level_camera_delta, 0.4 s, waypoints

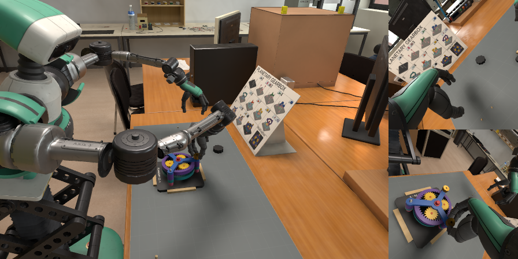R 20 549 800, 1 100 -3, -61 3 79, 15, tips 15 32 123, 24 63 125, 6 62 124, -10 40 63, -21 39 56. L 6 516 1099, 0 100 0, -99 0 11, 67, tips 15 -6 124, 24 -88 125, 6 -87 125, -10 -40 66, -21 -39 60. Base. Camera 1377, 1 49 87, 100 -2 0

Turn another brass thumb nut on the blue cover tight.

R500499500503595499485t504529488i496483494m500487494r500500496l500501497 L500500500500500500499t500500500i500500500m500500500r500500500l500500500 B500500500
